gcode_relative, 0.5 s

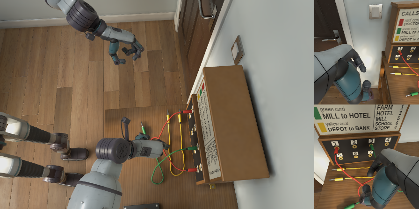R 642 15 126, 4 47 -88, 94 -32 -12, 14, tips 24 34 134, 26 83 135, 9 54 93. L 534 318 233, 18 -42 -89, -91 -41 1, 14, tips 24 -34 133, 26 -83 135, 9 -54 93. Base. Camera 649 -205 1078, 1 37 -93, 100 3 2

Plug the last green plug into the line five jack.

T1 G91 G1 X-31.4 Y21.4 Z-24.1 A-0.5 B-4.1 C20.5 S14.4
